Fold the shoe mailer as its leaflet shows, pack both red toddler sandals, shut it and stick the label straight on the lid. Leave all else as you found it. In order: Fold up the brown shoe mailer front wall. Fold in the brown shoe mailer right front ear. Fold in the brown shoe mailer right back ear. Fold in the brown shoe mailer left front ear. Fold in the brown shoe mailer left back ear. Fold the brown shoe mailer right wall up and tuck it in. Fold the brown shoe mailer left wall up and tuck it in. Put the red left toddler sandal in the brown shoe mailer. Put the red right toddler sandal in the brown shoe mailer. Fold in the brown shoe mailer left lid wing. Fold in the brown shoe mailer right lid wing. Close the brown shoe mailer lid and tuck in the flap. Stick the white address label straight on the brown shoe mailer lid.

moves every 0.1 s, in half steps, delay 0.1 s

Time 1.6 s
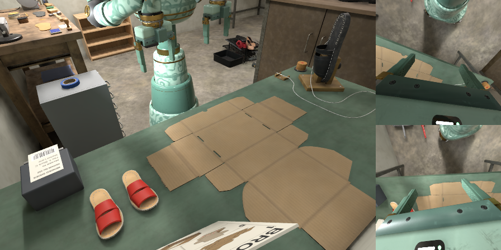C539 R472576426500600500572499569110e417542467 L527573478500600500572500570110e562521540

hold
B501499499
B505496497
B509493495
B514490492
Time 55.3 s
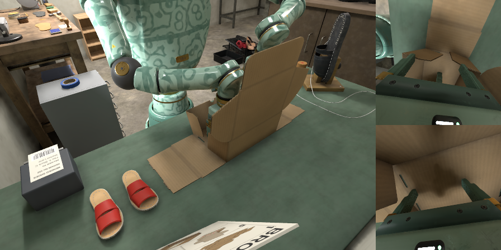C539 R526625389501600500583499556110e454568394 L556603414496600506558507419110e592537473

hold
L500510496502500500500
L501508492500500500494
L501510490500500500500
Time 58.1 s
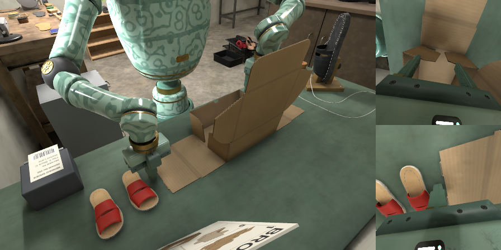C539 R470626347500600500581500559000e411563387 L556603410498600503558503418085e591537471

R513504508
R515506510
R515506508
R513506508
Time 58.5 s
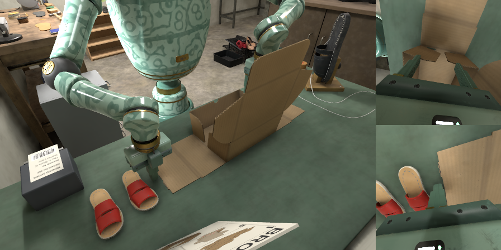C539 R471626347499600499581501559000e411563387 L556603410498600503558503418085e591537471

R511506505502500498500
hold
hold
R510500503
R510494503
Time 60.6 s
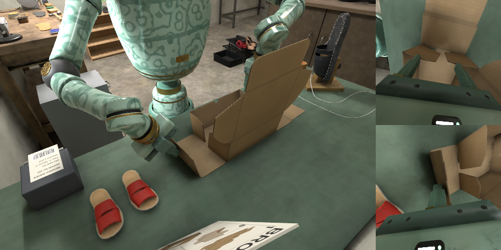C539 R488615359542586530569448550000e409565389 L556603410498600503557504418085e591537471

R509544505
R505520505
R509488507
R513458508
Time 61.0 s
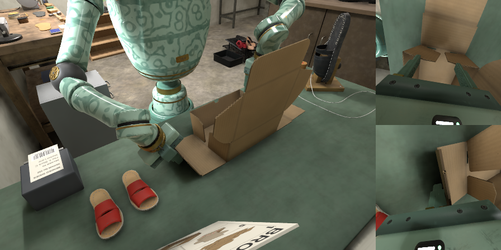C539 R489622360540587529571451551000e412568391 L556603410498600503557504418085e591537471

R517448508502500496500
R519452510507500493524
R521464512507500491500
R523476513505500493540
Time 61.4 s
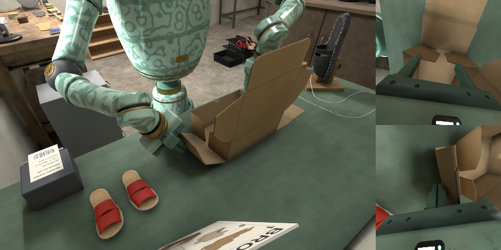C539 R492611362543585531569447550018e411565389 L556603410498600503558504418085e591537471

R517490510505500495534
hold
hold
hold
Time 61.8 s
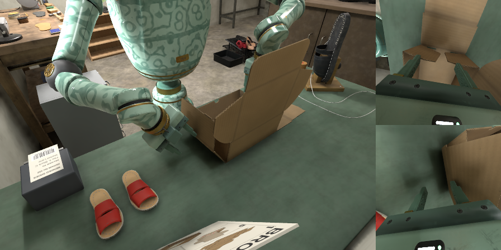C539 R495609364546583533567444548058e411565388 L555603409498600503557504418085e591538471

R502502500
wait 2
R526496517505500495500e513512508 L502516500
R550488536507500491500e525518511 L502518498504500502490
R558490541505500495500
R556494539 L504520498504502502481
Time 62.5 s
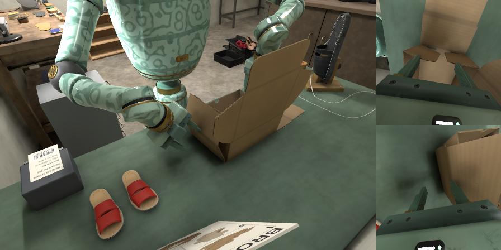C539 R500607368549580535565439546058e414567390 L555603409498600503557504418084e590538470

R550494534493498509500 L502516498
R545494529488500519500
R541498527486500520500 L500514502
R535506524484500520497
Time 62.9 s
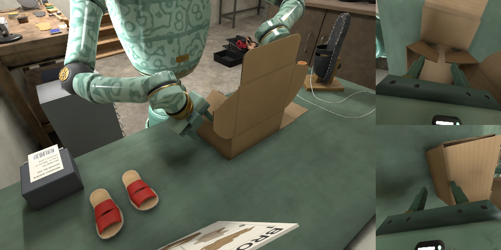C539 R510605375545584532568445549057e421567389 L556604408498600504557504418065e590538470

R525520511480500520500 L496514504
R516540500475500521500 L494514503504500504500
R504558486473500523500
R502502496500500500500 L502502496500500500500
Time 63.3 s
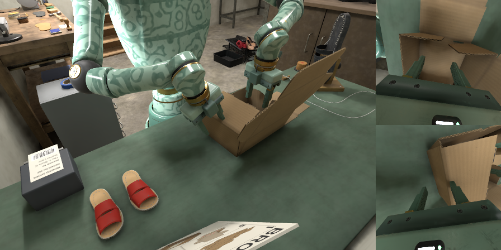C539 R516604378534592520573460555056e428565386 L556606409497600504557505418065e590539470

R502504496506500499500
R502504496502502500500
hold
hold
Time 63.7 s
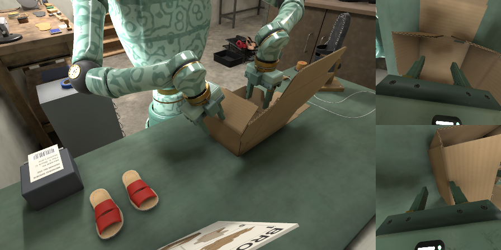C539 R517604377536591522572458555055e428565386 L556606409497600504557505418065e590539470

hold
R498504500
hold
R498504500
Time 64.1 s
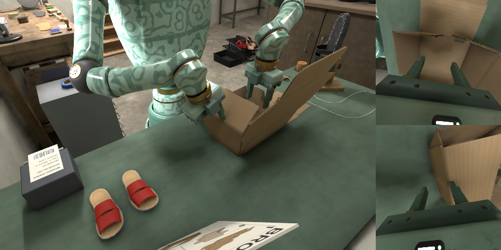C539 R516604377535591520573460555054e429565386 L556606409497600504557505418065e590539470

hold
R498504500 L504486502500500500540
L511464505500500500540
L527456511500498500528
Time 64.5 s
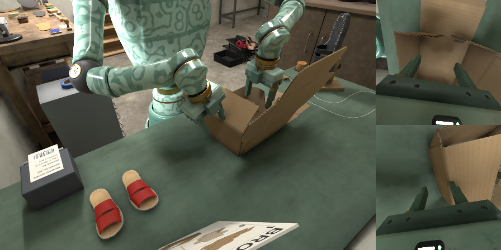C539 R516604377535592520573460555054e429565386 L557604409497600504557505418097e590538470

R498504500 L540468519496494498500
R498504500 L546488523495492495500
L545504525496492498500
L536510520
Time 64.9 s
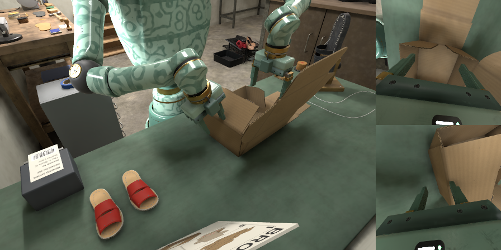C539 R516604377534592520573460555054e429565386 L565598413499600501561501421110e595534476

L521508512500498498500
R498504500500500502503
L502500502500500500500
L500500500
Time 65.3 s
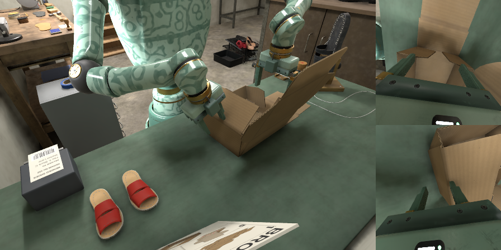C539 R516604377534592520574460555057e429565386 L569600416500600501562501422110e597534481

hold
hold
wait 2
L502506498
L502514496
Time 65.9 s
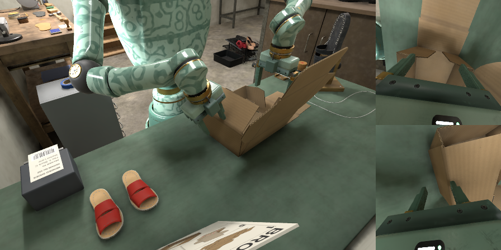C539 R516604377534592520574461555057e429565386 L569600416500600501562501422110e597534481

L500516498
L500516500500498500500
L500518502
L500518504504500502491
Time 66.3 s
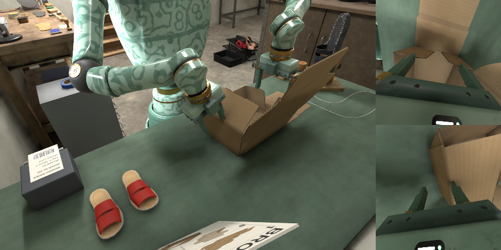C539 R516604377534592520574461555057e429565386 L570601415500600500563500422109e597536481

L500520504504500502500
L500520504504498502486
L500524504
L500522502504500502487
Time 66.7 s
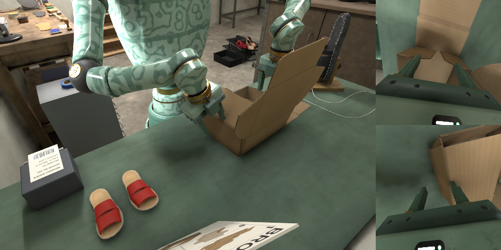C539 R516604377534592520574461555057e429565386 L570602415500600501563501422085e597536480

L500524504505500505500
L500522502504498504492
hold
L502518502504500502500
